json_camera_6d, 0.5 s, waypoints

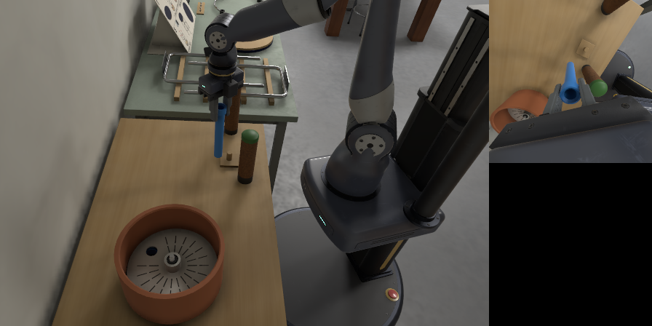R -65 -132 970, -8 71 70, 73 -44 52, 31. Base. Camera 839, 8 -71 -70
{"arm": {"position": [-0.065, -0.132, 0.970], "rotation": [-0.679, -0.555, 0.480, 0.730, -0.439, 0.524], "gripper": 0.031}, "base": [0.000, 0.000, 0.000]}

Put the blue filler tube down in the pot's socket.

{"arm": {"position": [-0.114, -0.089, 0.864], "rotation": [-0.679, -0.553, 0.483, 0.730, -0.435, 0.527], "gripper": 0.000}, "base": [0.000, 0.000, 0.000]}
